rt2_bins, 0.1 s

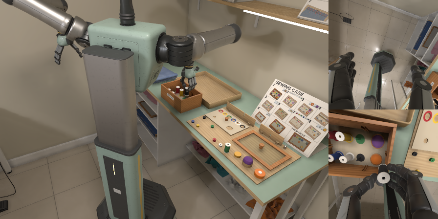R 485 -163 177, -2 -2 -100, -40 -92 3, 23, tips 0 -21 145, 23 17 146, 0 20 147, -23 17 146. L 200 527 369, 0 0 -100, 90 -43 1, 126, tips 0 76 145, 23 -74 147, 0 -74 147, -23 -74 147. Base. Camera -824 -537 917, 77 31 -56, 39 -92 2

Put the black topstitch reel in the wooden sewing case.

0 128 128 128 128 128 128 238 128 128 128 128 128 128 128 128 128 128 128 128 128 128 128 128 128 128 0 128 128 128 128 128 128 128 128 128 128 128 128 137 134 136
